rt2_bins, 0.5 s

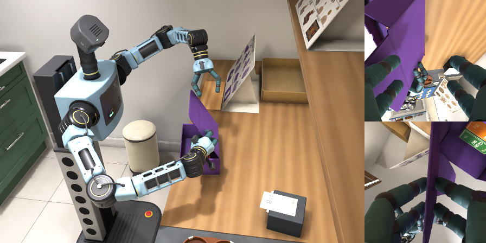R 530 -80 1022, 12 98 -19, -83 -1 -56, 2, tips 18 -1 129, 19 17 129, -19 17 127, -19 -3 130. L 511 78 1133, 25 -47 -85, 97 14 21, 60, tips 18 38 131, 19 -38 131, -19 -38 131, -19 38 131. Base. Camera 673 -1121 1838, -19 80 -58, 98 19 -6

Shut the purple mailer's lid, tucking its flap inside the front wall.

0 128 127 128 128 128 128 255 128 128 128 128 128 128 128 128 128 128 128 128 113 74 121 188 125 141 119 128 128 128 128 128 128 128 128 128 128 128 128 128 128 128
